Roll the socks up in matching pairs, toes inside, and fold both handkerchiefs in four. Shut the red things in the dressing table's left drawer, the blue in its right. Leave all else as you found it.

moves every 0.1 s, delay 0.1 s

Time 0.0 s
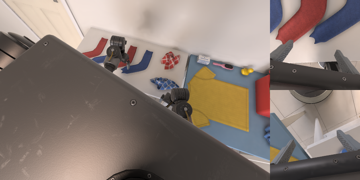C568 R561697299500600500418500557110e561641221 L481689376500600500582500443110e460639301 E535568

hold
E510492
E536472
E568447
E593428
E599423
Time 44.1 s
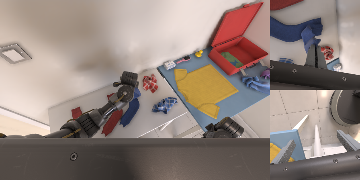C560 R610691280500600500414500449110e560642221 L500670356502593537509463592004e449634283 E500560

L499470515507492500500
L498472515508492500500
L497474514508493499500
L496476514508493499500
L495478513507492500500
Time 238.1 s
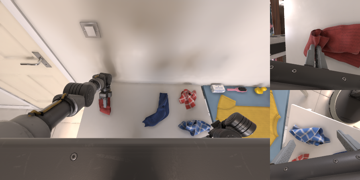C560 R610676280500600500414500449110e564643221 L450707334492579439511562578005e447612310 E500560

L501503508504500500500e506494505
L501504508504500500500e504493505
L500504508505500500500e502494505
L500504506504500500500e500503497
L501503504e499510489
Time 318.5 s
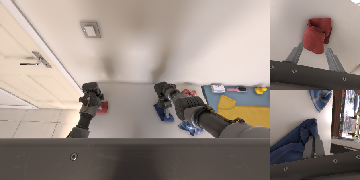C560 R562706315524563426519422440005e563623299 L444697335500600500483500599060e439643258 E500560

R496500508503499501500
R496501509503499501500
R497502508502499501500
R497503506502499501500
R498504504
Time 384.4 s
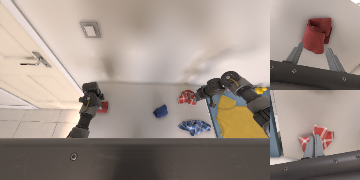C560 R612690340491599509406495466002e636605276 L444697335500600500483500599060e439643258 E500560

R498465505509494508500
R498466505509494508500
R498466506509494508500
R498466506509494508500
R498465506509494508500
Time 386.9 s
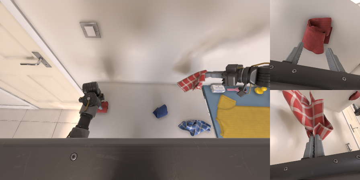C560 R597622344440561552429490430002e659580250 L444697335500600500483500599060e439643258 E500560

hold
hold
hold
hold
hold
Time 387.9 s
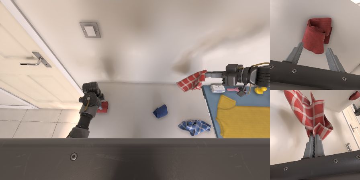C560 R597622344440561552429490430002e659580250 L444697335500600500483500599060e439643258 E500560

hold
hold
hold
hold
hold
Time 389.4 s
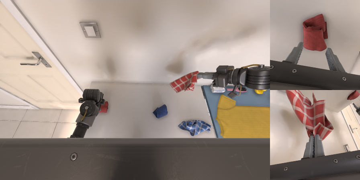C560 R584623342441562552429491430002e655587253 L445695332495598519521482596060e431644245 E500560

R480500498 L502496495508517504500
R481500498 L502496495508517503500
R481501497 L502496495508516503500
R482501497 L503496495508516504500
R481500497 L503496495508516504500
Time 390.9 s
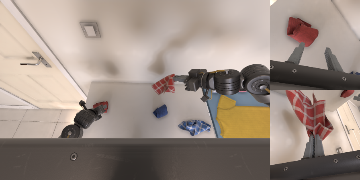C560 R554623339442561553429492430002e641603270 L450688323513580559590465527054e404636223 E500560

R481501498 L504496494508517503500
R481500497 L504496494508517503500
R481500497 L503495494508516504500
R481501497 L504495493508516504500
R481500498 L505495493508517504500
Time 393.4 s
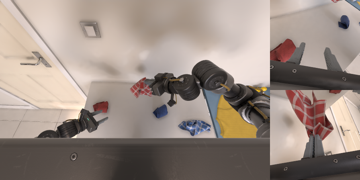C560 R519625334443562554428493431002e616607298 L458679310561557555567500425051e376619227 E500560

hold
hold
hold
hold
hold
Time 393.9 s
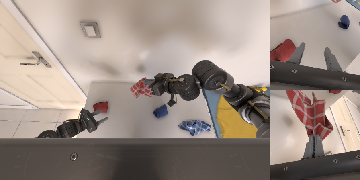C560 R519625334443562554428493431002e616607298 L458679310561557555567500425051e376619227 E500560

hold
hold
hold
hold
hold
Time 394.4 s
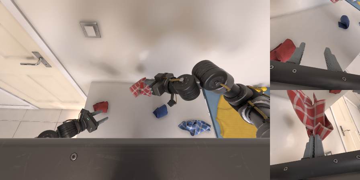C560 R519625335443562554428493431002e616607298 L458679310561557555567500425051e376619227 E500560

hold
hold
hold
hold
hold
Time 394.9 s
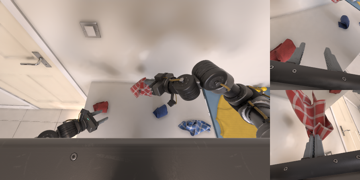C560 R519625335443562554428493431002e616607298 L458679310561557555567500425051e376619227 E500560

hold
hold
hold
hold
hold
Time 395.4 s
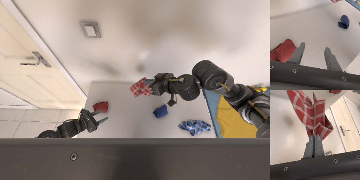C560 R519625335443562554428493431002e616607298 L458679310561557555567500425051e376619227 E500560

hold
hold
hold
hold
hold
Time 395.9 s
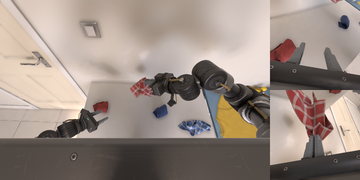C560 R519625335443562554428493431002e616607298 L458679310561557555567500425051e376619227 E500560

hold
hold
R500500501500501500500 L506498503501498499500
R499500502500502500500 L512496506503495498500
R498501503500503500500 L518494509505492497500
R497501503500504500500e496495507 L522492511507490496500
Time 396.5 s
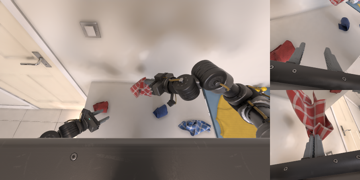C560 R519625335444562555427493432002e615607299 L461678312560554559570501429051e381623224 E500560

R497501504500504500500e496494508 L524491512508489496500
R498501504500504500500e494496508 L524492511508489496500
R498502504500504500500e493497508 L524491511508489496500
R498502505500505500500e494493510 L524491512508489496503
R497501505500505500500e494491511 L524491511507489496500
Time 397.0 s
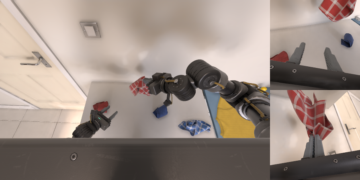C560 R518625337448562559422493438002e612605303 L474674318550541577583504444051e402633216 E500560

R497501505500504500500e494489511 L524491511507489496500
R497501504500504500500e493489513 L524491511508489496500
R498501504500504500500e492488513 L524491511508489496500
R498501505500505500500e491486515 L524491511508489496500
R497502505500505500500e490484516 L523491511507489496500
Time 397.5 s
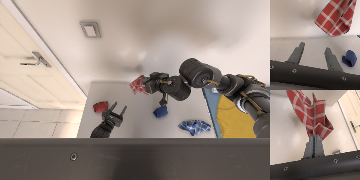C560 R516626340454561564416493446002e608599310 L488669325534524591593504464054e427640212 E500560

R497502504500504499500e488484517 L523491511507489495500
R498502504500504499500e488483516 L522491510507490495500
R498501504500504500500e489483514 L518493508506492497500
R499501503e492485511 L513495506505494498500
R499501502500501500500e495491506 L507497503
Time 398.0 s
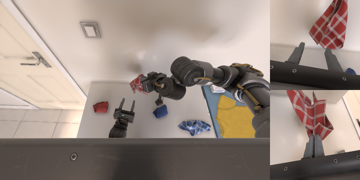C560 R515627342458561567413494451002e603591317 L497665329521512597598501479054e447641213 E500560

Re498496502
hold
hold
hold
L500500500500499500500
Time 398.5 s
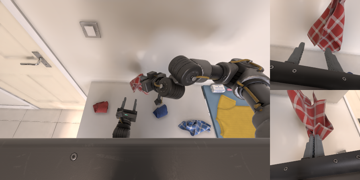C560 R515627342459561567413494452002e603590318 L499664330520511597598500480054e448640213 E500560

hold
hold
hold
hold
hold
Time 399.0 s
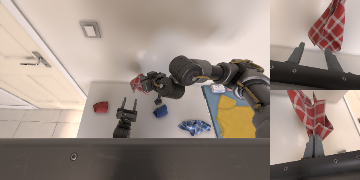C560 R515627342458561567413494452002e603590318 L499664329519511598598500481054e448640213 E500560

hold
L502503503
L504505506501499499500
L505508510501497499500
L505509513501496500497
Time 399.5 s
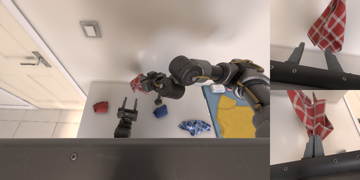C560 R515627342458561567413494452002e603590318 L500666332517510598599499483054e451641216 E500560

L505508515502496500500
L504507516502496500500e512501520
L503505516501496500500e505503523
L503503516e501503523
L502502517e501503520
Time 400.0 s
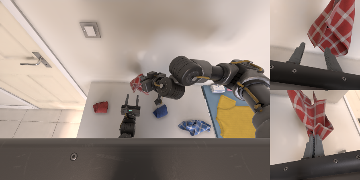C560 R515627342458561567413494452002e603591317 L502670341510507599599500490051e456642226 E500560

L501502517e503501517
L502501518e501502519
L502500518e498502522
L501501515e498501518
L500501511
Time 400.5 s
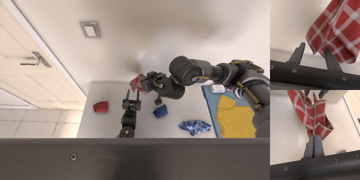C560 R515627342458561567413494452002e603591317 L503671350510507599599500490051e456643236 E500560

L500500505
R500499499
hold
hold
hold
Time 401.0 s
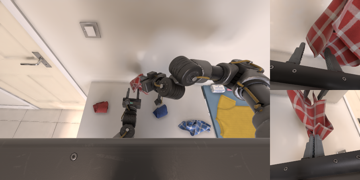C560 R515627342458561567413494452002e603590318 L503671351510507599599500490051e457643238 E500560

hold
hold
hold
hold
hold
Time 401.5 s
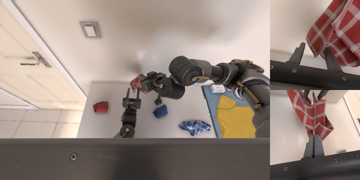C560 R515627342458561567413494452002e603590318 L503671351510507599599500490051e457643238 E500560

hold
L500500500500500500485
hold
hold
hold
L500499500500500500486
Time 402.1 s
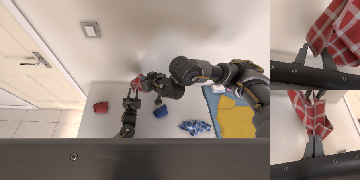C560 R515627342458561567413494452002e603590318 L503671351510507599599500489036e457643238 E500560

hold
L500500500
L500501500500500500488
hold
hold
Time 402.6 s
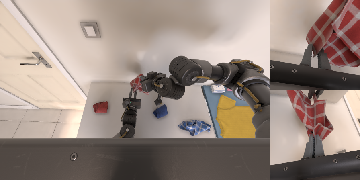C560 R515627342458561567413494452002e603590318 L503671351510507599599500489010e457643238 E500560

hold
L499499500500500500495
L499499500500500500495
L500500500
hold
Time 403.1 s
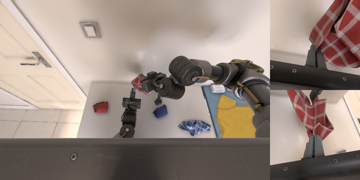C560 R515627342458561567413494452002e603590318 L503671351510507599599500489002e457643238 E500560

hold
hold
hold
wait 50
Le491502509
Le484503519
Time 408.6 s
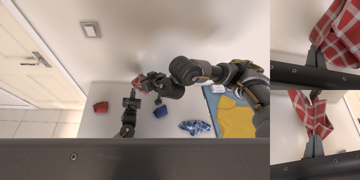C560 R515627342458561567413494452002e603590318 L503671351511507599599500489002e455643239 E500560

Le482502523
Le484501524
Le486500525
Le488498526
Le490497527
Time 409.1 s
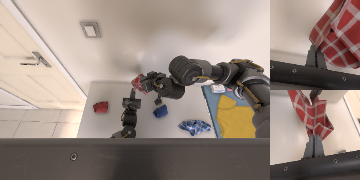C560 R515627342458561567413494452002e603590318 L503671351511507599599500489002e447643252 E500560

L500500500e491496527
Le494495527
Le495494527
Le497493527
Le499493526
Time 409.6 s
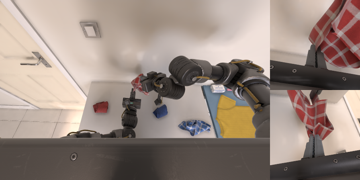C560 R515627342458561567413494452002e603590318 L503671351511507599599500489002e444641266 E500560

Le501492525
R500501499500499499500 L499499500500501501500e497493520
R500503498500498497500e496492505 L496497498499502504500
R500506497501497494500e493486511 L493494496497504507500
R500507496501495493500e492479511 L490492494497506510500
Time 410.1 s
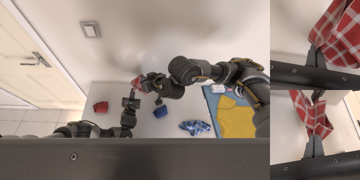C560 R515629341459563566414499448002e601587320 L501669350514511598599507485002e438638275 E500560

R500508496501494491500e491478513 L489491495497507512500
R501508496501494491500e488477513 L490492494496507512500
R501508496502494491500e486477512 L490492495496507512500
R502509496502494491500e486478512 L490492494497507512500
R501509495501494491500e484478511 L490491494497507512500
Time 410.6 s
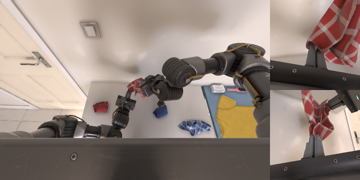C560 R515633339463567564422514439002e596576326 L495664346523521595592527472002e423633281 E500560

R502509495501494491500e483478510 L489492494497507512500
R501508496501494491500e480477509 L488492495497507512500
R501508496501495491500e477479510 L489492494497507511500
R501508496502494491500e475479509 L489491494496507512500
R501508495502494491500e474480508 L489492494496506512500
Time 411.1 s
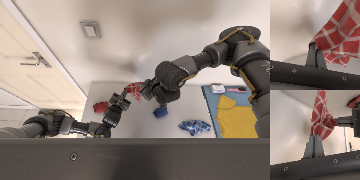C560 R516637337467571562431527433002e585565331 L490661344529532590581542459002e411627286 E500560

R502508495501494491500e474480506 L489492494497506512500
R502508496501494491500e477485504 L489492494497507512500
R502509496501494491500 L489493494496507511500
R501508496501494491500e478492502 L489491494496507511500
R501508495501494491500e472487501 L489492494497507512500
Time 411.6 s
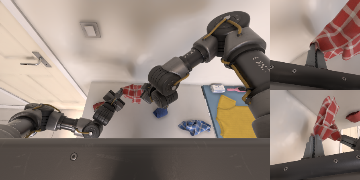C560 R517642334472575560446539426002e573558333 L483656340531545584563556446002e401620289 E500560

R501508496502495492500e472491501 L488492493497507512500
R501508496502494491500e477497499 L488492493496507512500
R501508495502494491500e475497499 L488492493496507512500
R502508495501494491500e472491497 L489492494497507512500
R502508496501494491500e474492496 L488492494497507512500
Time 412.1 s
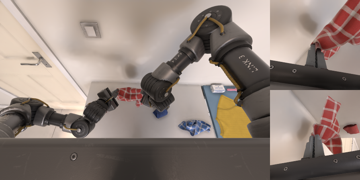C560 R517647332478577560461549422002e559555333 L477652336531557576541565436002e393613292 E500560

R501508496501494491500e478497497 L488492494496506512500
R501507496502494492500e480502495 L488491494496506511500
R502508495502494491500e480506496 L488491493496507512500
R502508495502495491500e482506496 L488492493496507512500
R501508496501495491500e482505496 L488492493496507512500e497474521
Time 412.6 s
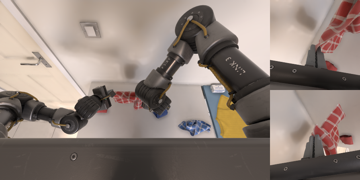C560 R518651330483578560477556420002e549557331 L471649333526567569520566428002e387604297 E500560

R501508496501494491500 L487492493497506512500e505483524
R502507496501495493500 L490494493496506510500e507490518
R501503498502496495500 L493493497498504508500e503490512
R501503498501498496500 L496497498499503505500e501494505
hold
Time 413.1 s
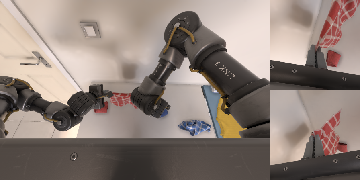C560 R518653328487579560490559420002e542558329 L466644331521574564503565424002e389596304 E500560

hold
hold
hold
hold
hold
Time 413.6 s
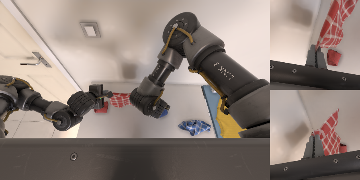C560 R518653328488579560490559420002e542558329 L466645331521574564502565424002e389596304 E500560

hold
hold
hold
hold
hold
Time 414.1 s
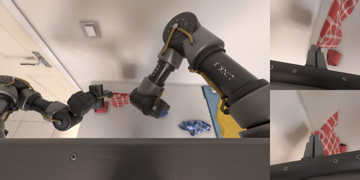C560 R518653328488579560490559420002e542558329 L466645331521574564502565424002e389596304 E500560

hold
hold
hold
hold
hold
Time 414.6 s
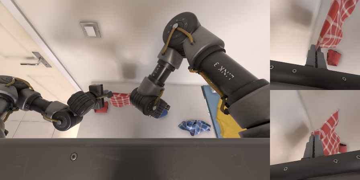C560 R518653328488579560490559420002e542558329 L466645331521574564502565424002e389596305 E500560

hold
hold
hold
hold
hold
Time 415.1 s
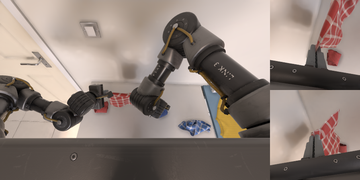C560 R518653328488579560490559420002e542558329 L466645331521574564502565424002e389596305 E500560

hold
hold
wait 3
Le496510490
Le492520478
Le492524472
